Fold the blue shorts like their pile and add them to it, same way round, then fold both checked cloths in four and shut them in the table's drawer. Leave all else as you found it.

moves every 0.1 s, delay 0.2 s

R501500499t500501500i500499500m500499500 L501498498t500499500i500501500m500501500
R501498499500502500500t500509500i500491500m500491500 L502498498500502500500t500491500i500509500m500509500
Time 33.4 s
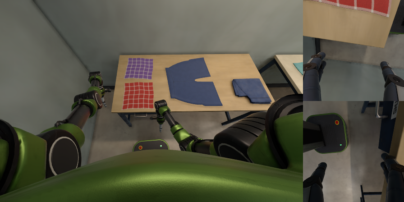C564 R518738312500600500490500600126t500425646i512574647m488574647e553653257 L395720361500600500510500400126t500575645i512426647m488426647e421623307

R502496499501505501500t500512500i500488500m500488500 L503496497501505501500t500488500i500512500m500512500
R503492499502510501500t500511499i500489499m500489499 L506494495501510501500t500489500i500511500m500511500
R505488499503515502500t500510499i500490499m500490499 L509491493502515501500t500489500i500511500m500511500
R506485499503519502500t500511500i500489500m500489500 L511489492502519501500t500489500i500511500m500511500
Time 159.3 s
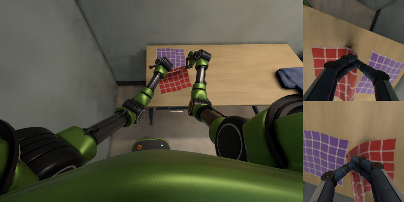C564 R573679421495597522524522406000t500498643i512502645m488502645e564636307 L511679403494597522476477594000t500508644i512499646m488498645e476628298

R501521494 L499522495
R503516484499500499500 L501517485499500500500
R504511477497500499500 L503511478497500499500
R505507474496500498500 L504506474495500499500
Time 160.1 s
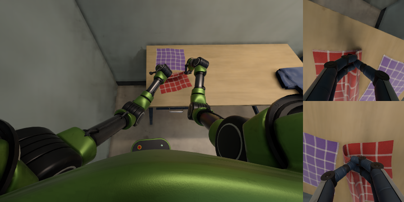C564 R575689411496598517525517405000t500498643i512502645m488502645e564640300 L513689394495599517476483596000t500508644i512499646m488498645e475632294

R505511476494500499500 L504512475494500498500
R505512478494500498500 L504513477494500499500
R504512480494500498500 L503512481495500499500
R503510485 L502510485496500499500
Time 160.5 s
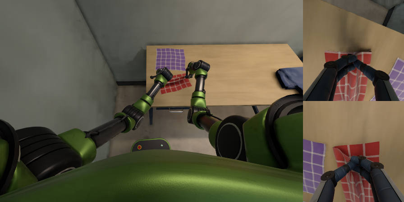C564 R577693403497599510525510404000t500498643i512502645m488502645e564642296 L515693386497599510476490596000t500509644i512499646m488498645e474634290

R502507489497500499500 L501508489497499499500
R501503494
hold
hold
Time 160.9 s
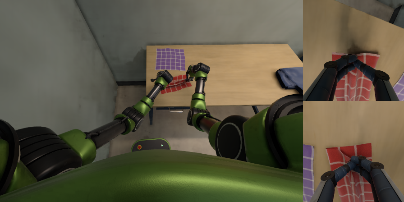C564 R578696399499600506525506403000t500498643i512502645m488502645e563643294 L516696382498600506475494597000t500509644i512499646m488498645e474635289

hold
R500501500499500500500 L499501498499500500500
R501503500 L501503498499499500500
R503506502498498499500 L503506497498498499500
R504509503498497499500 L504509497497498499500
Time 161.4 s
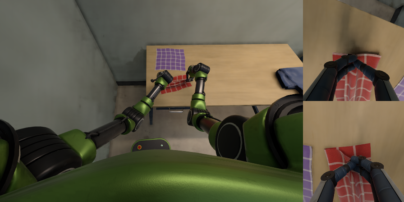C564 R578697399499600505525505403000t500498643i512502645m488502645e564643295 L516697381498600505475495597000t500509644i512499646m488498645e475635289

R505510504498497499500 L505511496497497499500
R505511503497498499500 L505511496497497499500
R504508503498498499500 L504509496
R503505502 L502506497498499499500
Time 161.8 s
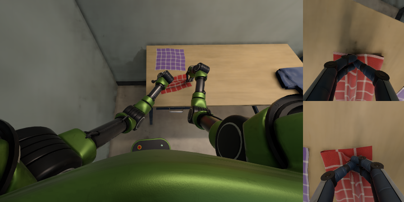C564 R580701400499600502528502404000t500498643i512502645m488502645e565641298 L518700381499600502472498596000t500509644i512499646m488498645e476633291

R502502501500499500500 L501503498499499500500
hold
L500499499
hold
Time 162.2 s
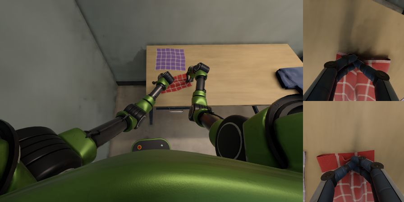C564 R581703401500600500529500404000t500498643i512502645m488502645e565640300 L519703380500600500471500596000t500509644i512499646m488498645e477632292

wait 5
R500499497t500509494i500492495m500493496 L500498497t500487493i500508495m500508495
R500499495t500493500i500508500m500508500 L500499496t500503499i500491500m500492500
R501499492t500476502i500521501m500522501 L501499494t500519501i500476501m500479501
R501499490t500471503i500527502m500529502 L501500493t500526502i500470502m500474502
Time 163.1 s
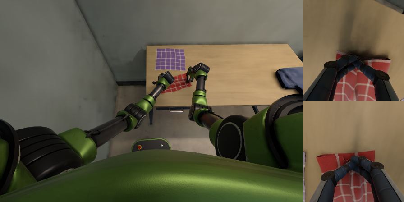C564 R581703401500600500530500404000t500497643i512502645m488503645e565640299 L520703380500600500470500595000t500508644i512498645m488498645e477632292

R502499489t500474502i500523502m500526502 L501499492t500524502i500474501m500476501
R502499488499499499500i500516500 L501499491500500499500t500513500m500483500
R502499488t500493500m500507500 L502499490t500505500
R502498489 L502499490
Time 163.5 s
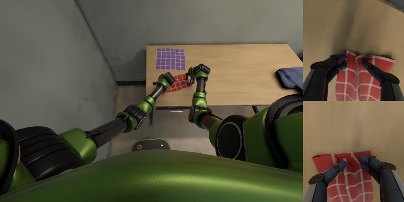C564 R582703398500600500530500404044t500468646i512528647m488531647e565642296 L520703378500600500470500595046t500533646i512469647m488472647e477633290

R501499491500500500500i500502500 L502499491
R501499493 L501499493
hold
hold
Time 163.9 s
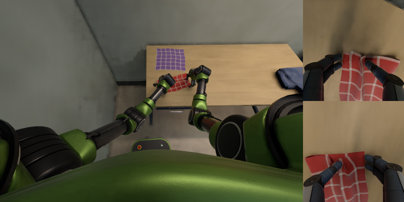C564 R583703394500600500530500405053t500464646i512534646m488535647e565643294 L521703375500600500470500595054t500536645i512465647m488465646e476635288

hold
R499496499 L499496499
R499492499 L499492499
R499486499 L499487498
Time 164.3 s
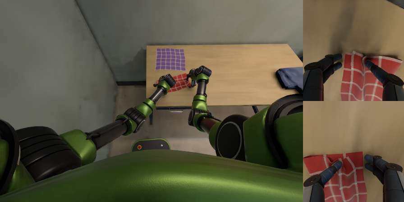C564 R583703394500600500530500405054t500464646i512535647m488535647e565643293 L521702374500600500470501595054t500536646i512465647m488465646e476635288

R499482499 L499483498
R499480499 L499480499
R499479499 L499480499
R499483499 L499483499
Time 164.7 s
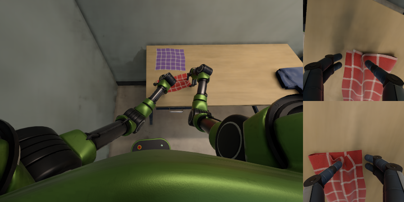C564 R583697394500600500530500405054t500464646i512535647m488535647e565643293 L521697374501600500470500595054t500536646i512465647m488465646e476635287

R499488499 L499488499
R499493499
hold
hold
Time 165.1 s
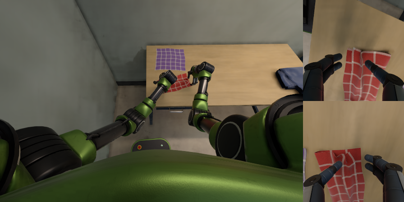C564 R583693394500600500530500405054t500464646i512535647m488535647e565643294 L521693374501600500470500595054t500536646i512465647m488465646e476636287

hold
R498499502 L499499502
R495499506 L499499505
R492501512 L499500510501500500500
R489502516 L499502514
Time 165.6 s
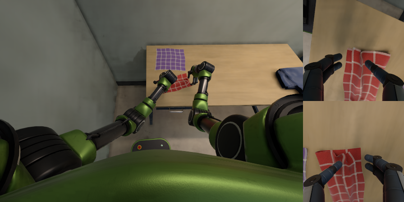C564 R583693394500600500530500405054t500464646i512535647m488535647e565643295 L521693375500600500470501595054t500536646i512465647m488465646e476635288

R487505517 L499504516
R487506518 L499507516
R489510515 L498510515
R492514513 L498514512
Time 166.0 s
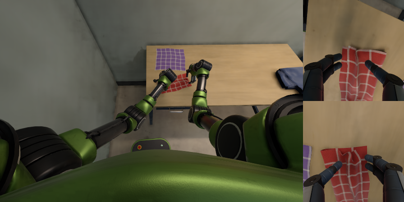C564 R579694400500600500530499405054t500464646i512535647m488535647e564640300 L521694380500600500470500596054t500536646i512465647m488465646e478632292

R495518508 L498517508
R497519505 L499519504
R498516502 L499517501
R499512500 L499512500
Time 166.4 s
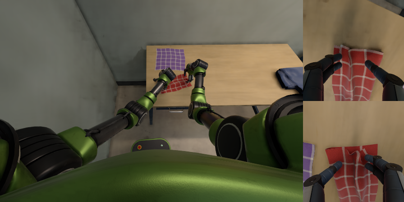C564 R576700404500600499530499405054t500464646i512535647m488535647e564638303 L521699384500600500470500595054t500536646i512465647m488465646e479628296

hold
L499502499
hold
hold
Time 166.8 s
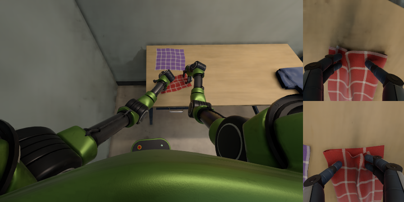C564 R576704405500600500530500405054t500464646i512535647m488535647e564637304 L521704385500600500470500595054t500536646i512465647m488465646e480627297

hold
hold
R501500494t500496500i500505500m500504500 L500499495t500504500i500496500m500496500
R502500489t500487500i500515500m500514500 L501499492t500511500i500488500m500489500
R502500487t500484500i500523499m500522499 L501500491i500486500
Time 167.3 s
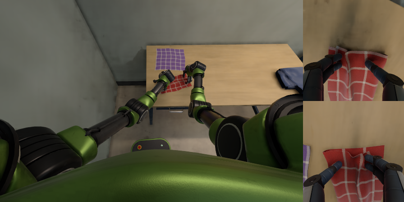C564 R577704405500600500530500405055t500463646i512535647m488535647e564638304 L521704385500600500470500595055t500537646i512464646m488464646e480627297

R502500488i500522499m500522499 L501499492i500486500m500491500
R502500492t500493500i500517498m500517498 Lm500496500
R501500495t500495499 Li500494499m500499500
Rt500499500i500500501m500503500
